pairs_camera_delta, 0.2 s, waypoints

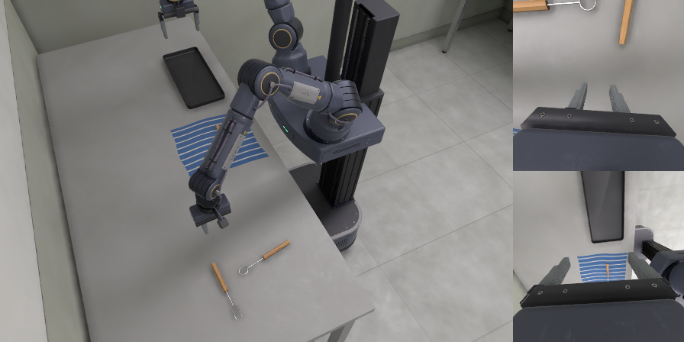R -274 -513 1502, 1 62 79, 92 -31 23, 110. L -133 173 1278, 2 61 79, -90 36 -26, 42. Base. Camera 1195, -2 -61 -79

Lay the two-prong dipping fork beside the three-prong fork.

R: position x=+0 y=+0 z=+0 | L: position x=+0 y=+40 z=-32 rotation rx=-0.3 ry=-0.6 rz=-0.1 | base forward=+0 left=+0 turn_left=+0.0
